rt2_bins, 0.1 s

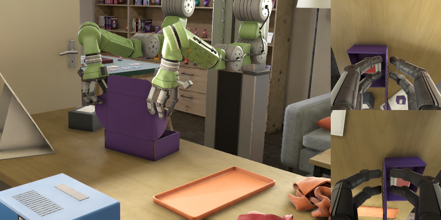R 597 -76 922, -3 20 -98, -99 -17 0, 13, tips 19 -14 131, 18 15 131, -18 15 131, -18 -15 131. L 551 189 938, 4 -21 -98, 98 18 0, 14, tips 18 15 147, 18 -16 146, -18 -16 146, -18 15 147. Base. Camera 1509 1186 1283, -68 -69 -24, -72 70 2

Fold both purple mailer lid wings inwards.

0 128 128 128 128 128 125 241 128 129 128 128 126 128 128 126 128 128 130 128 128 128 128 128 128 131 243 128 126 128 128 130 128 128 130 128 128 126 128 128 128 128
